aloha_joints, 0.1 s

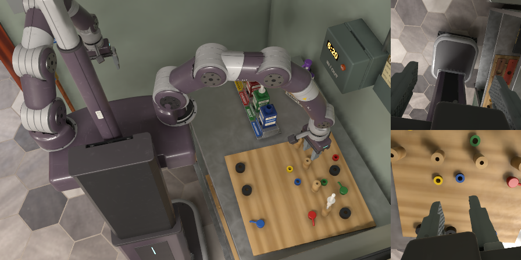R joints 106 49 30 70 1 30 -34, -61 -622 220, 1 0 -100, -96 -29 -1, 34. L joints -22 29 20 103 0 28 22, 410 47 336, 0 0 -100, 0 -100 0, 94. Torso joints 939. Base. Camera -714 -186 1511, 54 -4 -84, -19 -98 -8
[-0.380, 0.503, 0.341, 1.803, 0.003, 0.496, 0.377, 1.00, 1.849, 0.862, 0.523, 1.230, 0.018, 0.532, -0.585, 0.36, 0.939, 0.000, 0.000, 0.000]

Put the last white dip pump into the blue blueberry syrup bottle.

[-0.380, 0.503, 0.341, 1.803, 0.001, 0.496, 0.379, 1.00, 1.951, 0.962, 0.455, 1.113, 0.002, 0.612, -0.673, 0.36, 0.939, 0.000, 0.000, 0.000]
